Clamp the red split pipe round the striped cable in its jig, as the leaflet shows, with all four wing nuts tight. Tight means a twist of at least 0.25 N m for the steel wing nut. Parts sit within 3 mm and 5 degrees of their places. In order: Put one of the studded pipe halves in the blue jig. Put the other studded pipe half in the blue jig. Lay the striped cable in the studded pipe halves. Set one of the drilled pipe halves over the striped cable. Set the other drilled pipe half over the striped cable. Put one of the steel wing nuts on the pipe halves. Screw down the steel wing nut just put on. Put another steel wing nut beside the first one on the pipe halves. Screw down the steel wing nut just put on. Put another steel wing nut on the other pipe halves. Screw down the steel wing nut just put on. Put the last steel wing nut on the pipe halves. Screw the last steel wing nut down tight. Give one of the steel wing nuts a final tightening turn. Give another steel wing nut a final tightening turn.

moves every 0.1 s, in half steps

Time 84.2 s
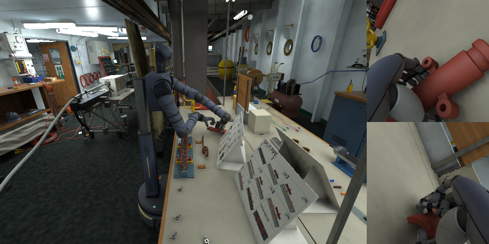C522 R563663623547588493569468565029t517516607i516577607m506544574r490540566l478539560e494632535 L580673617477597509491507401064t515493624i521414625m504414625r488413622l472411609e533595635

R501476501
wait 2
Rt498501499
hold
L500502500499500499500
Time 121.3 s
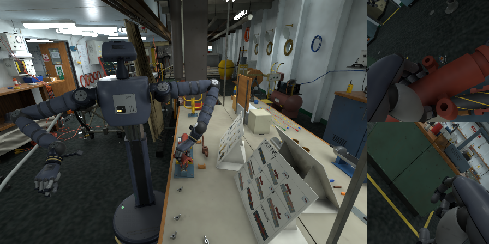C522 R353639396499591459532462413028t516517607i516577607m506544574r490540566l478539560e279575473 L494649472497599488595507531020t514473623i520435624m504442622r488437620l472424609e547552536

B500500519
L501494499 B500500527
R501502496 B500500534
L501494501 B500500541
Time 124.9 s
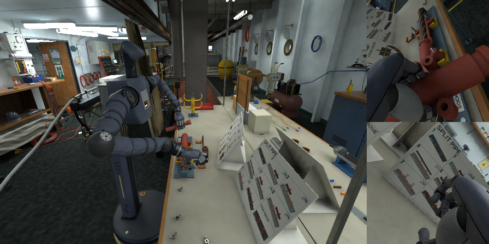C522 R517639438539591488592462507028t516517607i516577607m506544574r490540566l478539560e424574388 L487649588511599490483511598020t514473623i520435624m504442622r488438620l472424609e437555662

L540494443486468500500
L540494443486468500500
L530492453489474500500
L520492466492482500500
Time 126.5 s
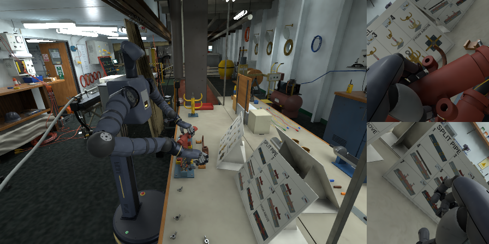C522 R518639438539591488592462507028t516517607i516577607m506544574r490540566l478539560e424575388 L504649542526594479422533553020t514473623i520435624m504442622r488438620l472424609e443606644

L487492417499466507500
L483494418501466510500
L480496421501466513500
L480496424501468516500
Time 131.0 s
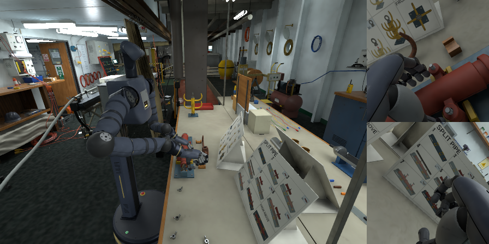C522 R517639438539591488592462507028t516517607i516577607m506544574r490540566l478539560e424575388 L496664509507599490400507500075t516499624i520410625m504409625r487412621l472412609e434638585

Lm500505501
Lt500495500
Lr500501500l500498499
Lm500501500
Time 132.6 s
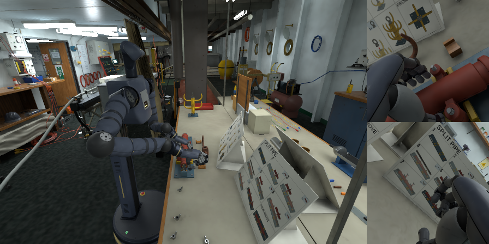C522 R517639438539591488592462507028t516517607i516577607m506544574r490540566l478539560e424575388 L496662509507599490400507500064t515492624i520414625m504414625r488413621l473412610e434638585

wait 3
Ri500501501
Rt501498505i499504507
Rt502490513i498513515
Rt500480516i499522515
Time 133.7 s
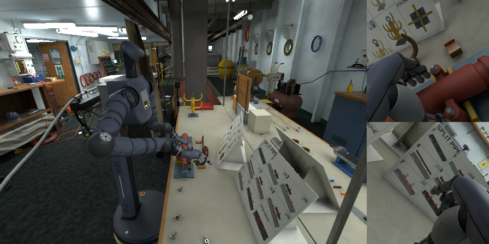C522 R517639438539591488592462507069t517490623i515603625m506544574r490540566l478539560e424575388 L496662509507599490400507500064t515492624i520414625m504414625r488413621l473412610e434638585

hold
Ri500504499
R500500497t500508501i500498500 L500498500
R500502486500498503500t500517501i500489500 L500488500
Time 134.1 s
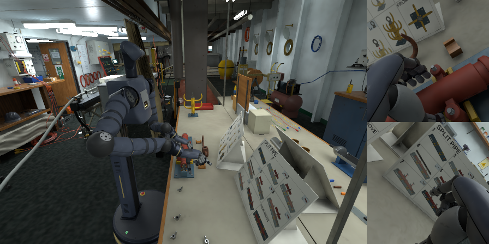C522 R517640438539592488592462508065t515492624i515600626m506544574r490540566l478539560e424574388 L496662509507599490400507500064t515492624i520414625m504414625r488413621l473412610e434638585

R500506466500496506500t500517501 L503474503
R500510441500494508500t500514500 L508460520501502493500
R500514418501492513500t500514500i500491499 L516450541500504483500
R500518404501490516500t500514500i500487500 L525458568500504475500e507490578
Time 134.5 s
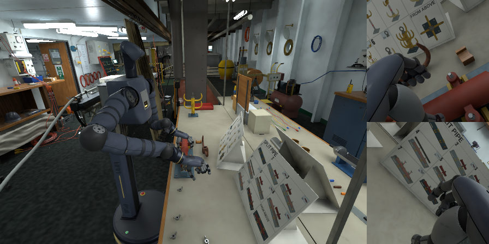C522 R517642423532594490594470512038t515512624i515586625m506544574r490540566l478539560e420567386 L499653515516598490401516502064t515492624i520414625m504414625r488413621l473412610e435638588

R499518402501490516500t500513500i500487500 L530470586500504472500e504480603
R500514421501492513500t500510500i500488500 L530480578499504476500
R500510441500494508500t500499500i500498500 L523488559499504484500
R497510449500494508500t501508499i501489499m500500498r500500498l500500498 L520494548500504489500
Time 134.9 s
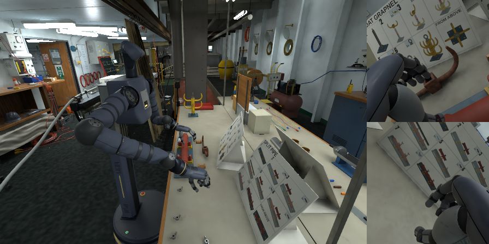C522 R517646407524597493596478518024t515521624i515575625m506544574r490540566l478539560e418561385 L506649531531595489405531505064t515492624i520414625m504414625r488413621l473412610e435633607

R499508451500496508500t500502500i500495500m500500501r499500500l501500500 L518494547500504492500
R500508455500496506500i500496500m500500501r500500501 L517494542499502493500
R500508463500496506500t500505499i500495499m500500501r500500501 L516494538500502494500
R500506466500496506500t500499500i499500500 L514494537
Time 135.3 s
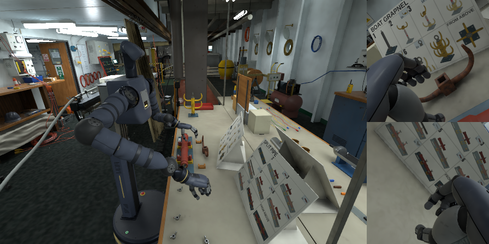C522 R516647397519598494596482521014t515526624i515568625m506543574r490540566l479539560e418561385 L510647540535593488407536507064t515492624i520414625m504414625r488413621l473412610e435628618

R500506466500496506500t500505499i500495499m500500499r500500499l500500499 L514494534500502497500e508476540
R500506463501496504500t500497501i500502501m500501500r500500499l499500500 L514496534500502497500
R499508462501496507500t500504500i501496500m500500499l500500499 L514496537500504497500
R500510446500494508500t500497501i500502501m500500501r500500501l500500501 L521492552501504499500
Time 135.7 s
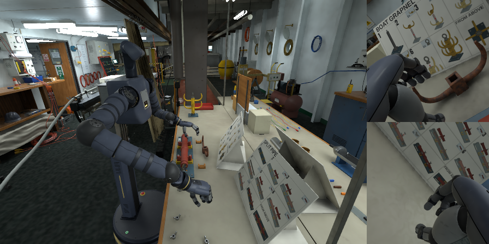C522 R516649389515599495596487523013t515527624i516567625m506544574r490540565l478539559e419562385 L513646548536592487408538509064t515492624i520414625m504414625r488413621l473412610e436623627

R500512432501492510500 L530490569503504500500
R501516422503490511500i499503500 L534488579503506500500
R501524411504490513500 L538486589507506501500e518418578
R501536417504490513500 L541484595511504500500e520410574
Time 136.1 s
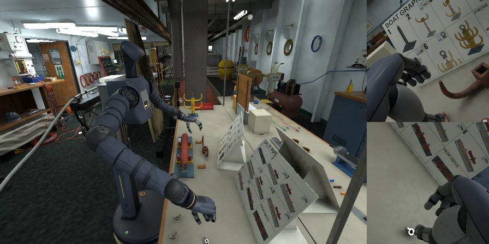C522 R516654371506600499595494530017t515525624i515569625m506544575r490540566l478539560e425569386 L521644567535593490408537515064t515492624i520414625m504414625r488413621l473412610e439608643

R501550436503490511500 L542484596513504499500
R500556463501492510500 L541484592517504497500
R499544484500496506500 L537486585520504494500
R499528496 L531488571516502493500
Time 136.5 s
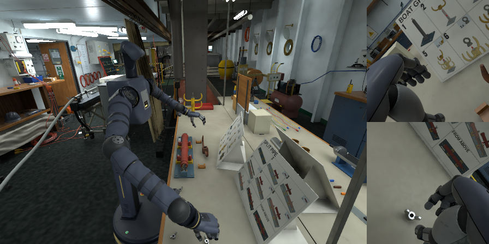C522 R516664364501600501594499535017t515524624i515569625m506544575r490540566l478539560e435580390 L530640586538592501410537522064t515492624i520414625m504414625r488413621l473412610e441590654

R499512499499500501500 L520492551511502494500
L510494530510500496500
L503498511
L501500501
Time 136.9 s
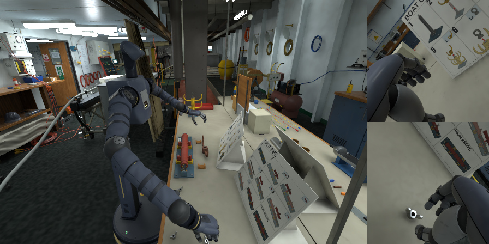C522 R516665364500600500594500535017t515524624i515569625m506544575r490540566l478539560e436581391 L532639592540591505411538524064t515492624i520414625m504414625r488413621l473412610e440585656

hold
hold
R503506508
R507516516
R506530514
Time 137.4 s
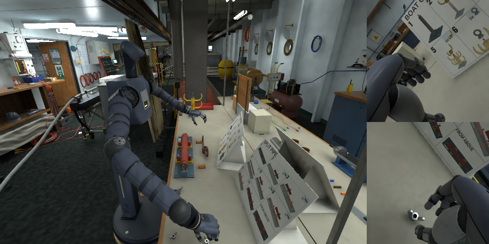C522 R517667366500600500594500535017t515524624i515569625m506544575r490540566l478539560e436582391 L532639592540591505411538524064t515492624i520414625m504414625r488413621l473412610e441585656

R503538506
R501534501
R500524500
R499512501
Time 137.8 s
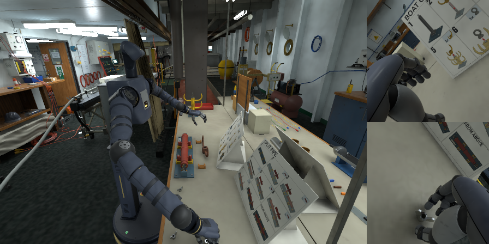C522 R517674366500600500594500535017t515524624i515569625m506544575r490540566l478539560e439587394 L532639592540591505411538524064t515492624i520414625m504414625r488413621l473412610e441585656

hold
hold
Rt500505500i500497500
Rt500506500i500496500
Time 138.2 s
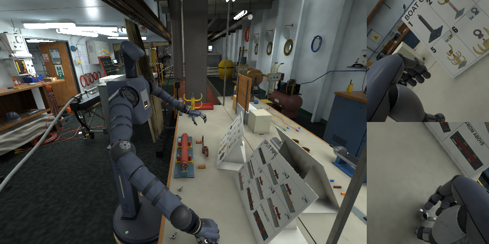C522 R517674367500600500594500535015t515526625i515568625m506544575r490540566l478539560e439587394 L532639592540591505411538524064t515492624i520414625m504414625r488413621l473412610e441585656

Ri500496500
Rt500505500i500496500
Rt500505500i500496500
Ri500496500
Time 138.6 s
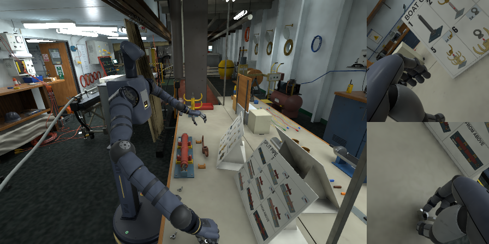C522 R517674367500600500594500535007t515531625i515563625m506543575r490540566l478539560e439587394 L532639592540591505411538524064t515492624i520414625m504414625r488413621l473412610e441585656

Rt500505500i500495500
Rt500505500i501495500
Rt500506500i501495500
Rt500503499i500498499
Rt501507498i501494498m500500498r500500498l501500499
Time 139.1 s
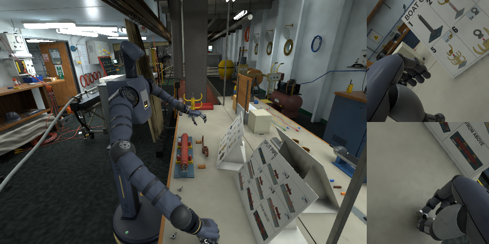C522 R517674367500600500594500535003t515534625i516560626m506543575r490540566l478539560e439587394 L532639592540591505411538524064t515492624i520414625m504414625r488413621l473412610e441585656

Rt501511496i502490496m500500497r500500497l501500497
Rt501513495i502489496
Ri502488496m500500497r500500497l501500497
Rm500500497r500500497l501500497
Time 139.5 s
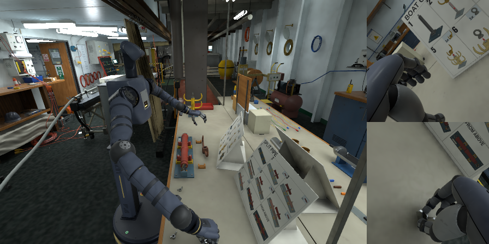C522 R517674367500600500594500535001t515535624i516559625m506544572r490540563l479539557e439587394 L532639592540591505411538524064t515492624i520414625m504414625r488413621l473412610e441585656

Rm500500497
Rm500500497r500500497l500500498
R500498500m500500497r500500497l500500498
R500486500
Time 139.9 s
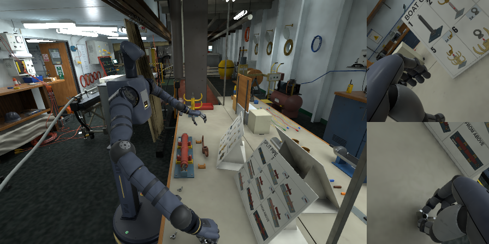C522 R517674367500600500594500535001t515535624i517559625m506544568r490540560l479539554e439587394 L532639592540591505411538524064t515492624i520414625m504414625r488413621l473412610e441585656

R500472506499498499500t502512497m500500497r500501497l500501498
R499462533494490492500
R494464562493480484500
R490470581493474482500m500501498r499501499l500501499
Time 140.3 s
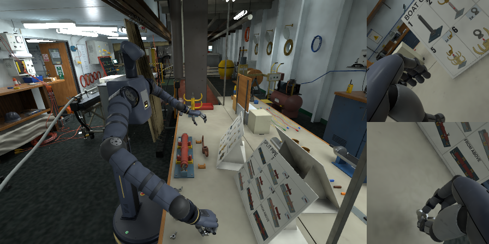C522 R517667373506600497591496542001t515535624i517559625m506544565r490541557l479540552e431581390 L532639592540591505411538524064t515492624i520414625m504414625r488413621l473412610e441585656

R492480588490472482500
R493486589489470480500
R494490591489468480500m500500499r500502499l500501499
R493490592487468484500e487484496
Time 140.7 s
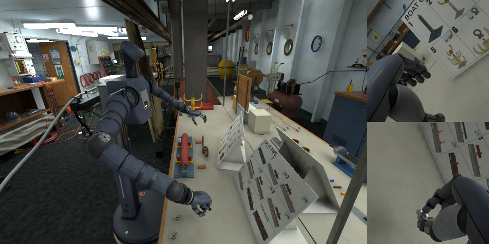C522 R516663393522597491577488562002t515535625i517559625m506545563r490542557l478541551e423575388 L532639592540591505411538524064t515492624i520414625m504414625r488413621l473412610e441585656

R493490595486468486500e496482496
R493488598487468487500
R494488599487468490500
R494488602484468493500
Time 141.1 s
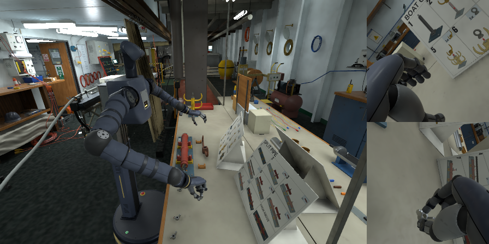C522 R515661414534593487559490580002t515535625i517559625m507545563r490543556l478542551e423572387 L532639592540591505411538524064t515492624i520414625m504414625r488413621l473412610e441585656

R493488606484466496500
R494488607486466500500
R496488609487466504500
R496486606487466507500
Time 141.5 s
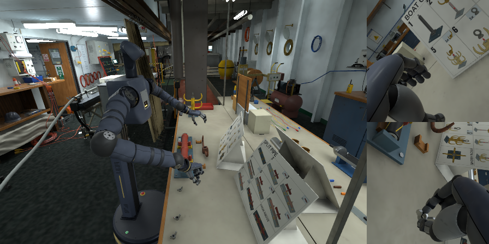C522 R514658438538592487536499593002t515535625i517560625m507545563r490543556l478542551e428575388 L532639592540591505411538524064t515492624i520414625m504414625r488413621l473412610e441585656

R496486603489466511500
R496486603492466514500
R497486602493468516500e568536528
R499488598493468518500e576532534
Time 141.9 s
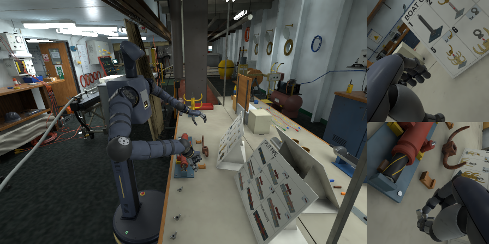C522 R512655461532594489511508599002t515535625i517560625m507545563r490543556l478542551e441583393 L532639592540591505411538524064t515492624i520414625m504414625r488413621l473412610e441585656

R499488595496468521500
R499488592500470523500t503512496
R499486589501470521500
R499488586503470523500
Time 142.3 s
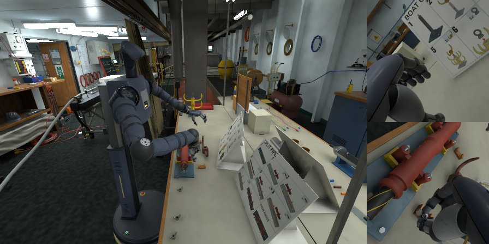C522 R512653481519598493486510598002t517535625i517560625m507545563r490543556l478542551e458590403 L532639592540591505411538524064t515492624i520414625m504414625r488413621l473412610e441585656

R500490585503472523500
R499492581504474521500
R500496571504476518500
R500506551504482513500
